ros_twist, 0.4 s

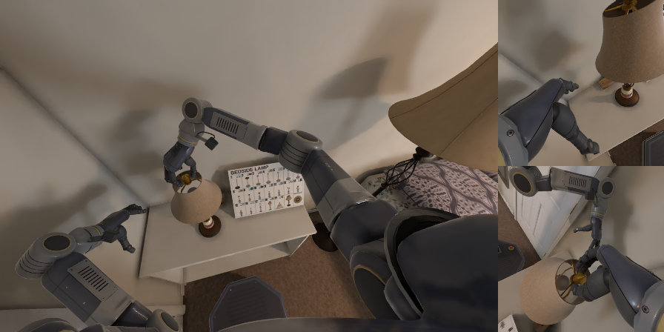R 483 119 467, -1 0 -100, -46 89 0, 33, tips 15 22 124, 24 71 125, 6 71 125, -10 40 66, -21 39 59. L 394 315 343, -2 -21 -98, -100 9 0, 96, tips 15 22 117, 21 -115 120, 4 -117 119, -12 -117 115, -28 -113 96. Base. Camera 109 -17 937, 62 -15 -77, -23 -97 0

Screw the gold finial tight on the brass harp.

right_twist: {linear: {x: 0.000, y: 0.003, z: 0.001}, angular: {x: 0.02, y: -0.01, z: 0.51}}
right_gripper: {position: 0.034}
right_thumb: {thumb_x: 0.000, thumb_y: 0.000, thumb_z: 0.000}
right_index: {index_x: 0.000, index_y: 0.000, index_z: 0.000}
right_middle: {middle_x: 0.000, middle_y: 0.000, middle_z: 0.000}
right_ring: {ring_x: 0.000, ring_y: 0.000, ring_z: 0.000}
right_little: {little_x: 0.000, little_y: 0.000, little_z: 0.000}
left_twist: {linear: {x: 0.000, y: 0.002, z: 0.000}, angular: {x: 0.00, y: 0.00, z: 0.00}}
left_gripper: {position: 0.096}
left_thumb: {thumb_x: 0.000, thumb_y: 0.000, thumb_z: 0.000}
left_index: {index_x: 0.000, index_y: 0.000, index_z: 0.000}
left_middle: {middle_x: 0.000, middle_y: 0.000, middle_z: 0.000}
left_ring: {ring_x: 0.000, ring_y: 0.000, ring_z: 0.000}
left_little: {little_x: 0.000, little_y: 0.000, little_z: 0.000}
cmd_vel: {linear: {x: 0.000, y: 0.000}, angular: {z: 0.000}}
